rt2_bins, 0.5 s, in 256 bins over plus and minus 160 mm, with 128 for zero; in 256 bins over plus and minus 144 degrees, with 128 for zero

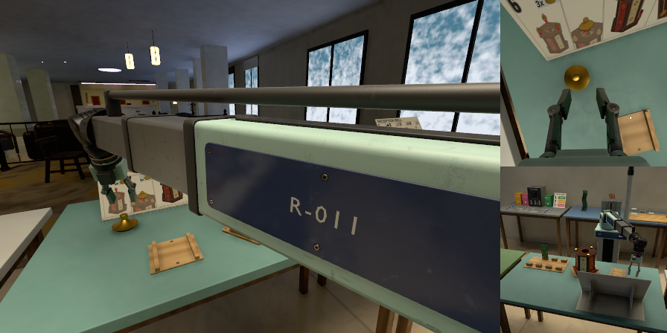R 813 275 116, 41 -10 -91, -24 -97 0, 44. Camera 102 209 365, 87 -42 -26, -43 -90 -2

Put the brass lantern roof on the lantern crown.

0 134 132 115 128 127 130 139
